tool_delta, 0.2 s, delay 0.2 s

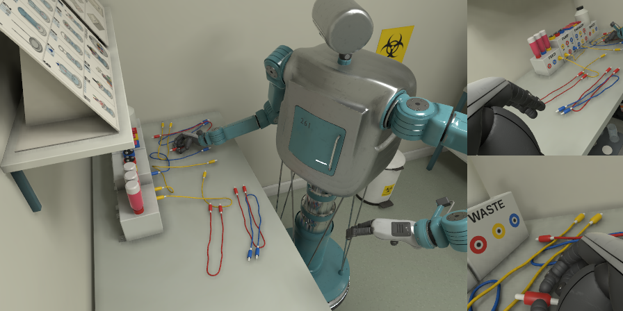R -277 972 1218, -76 50 -41, -47 0 88, 5, tips 17 29 107, 19 54 109, 6 43 75. L 361 727 539, -9 92 37, 98 15 -14, 96, tips 15 12 123, 21 -106 124, 4 -106 125. Base. Camera 978, 0 64 77, 100 0 0

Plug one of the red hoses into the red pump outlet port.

R521500489500501500495t501508498i501495497m500500496 L500500500 B500500500
